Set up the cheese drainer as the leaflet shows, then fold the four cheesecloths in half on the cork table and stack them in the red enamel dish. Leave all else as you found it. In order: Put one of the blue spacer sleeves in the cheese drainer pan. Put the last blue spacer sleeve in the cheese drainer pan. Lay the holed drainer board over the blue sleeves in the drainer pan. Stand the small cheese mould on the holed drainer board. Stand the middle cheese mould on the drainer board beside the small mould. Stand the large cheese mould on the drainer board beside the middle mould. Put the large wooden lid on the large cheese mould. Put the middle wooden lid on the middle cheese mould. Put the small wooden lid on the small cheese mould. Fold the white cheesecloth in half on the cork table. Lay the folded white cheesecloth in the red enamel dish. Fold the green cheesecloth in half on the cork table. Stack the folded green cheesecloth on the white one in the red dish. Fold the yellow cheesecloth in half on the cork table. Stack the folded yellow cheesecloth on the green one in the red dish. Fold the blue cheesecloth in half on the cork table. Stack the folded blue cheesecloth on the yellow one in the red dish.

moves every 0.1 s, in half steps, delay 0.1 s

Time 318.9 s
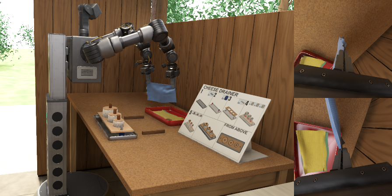C511 R548573705515597519562476575003e511483644 L506573740516597519562476575002e459480773

B497500430
B498500434
R499498503 B498500441
B498500451
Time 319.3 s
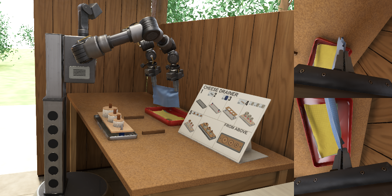C511 R548573670519597515576476560003e499483617 L515573712519597515576476560002e476480754

R500500504 L499500503 B499500460
B499500469
R500500504 L500500504 B499500480
B500500491
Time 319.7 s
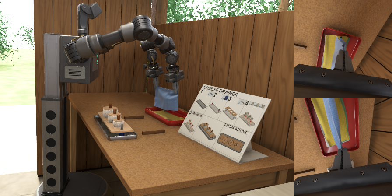C511 R546573651520597513583476551003e490483603 L518573697521597513582476551002e485480741

R500500504 L500500504
R501500504
hold
hold
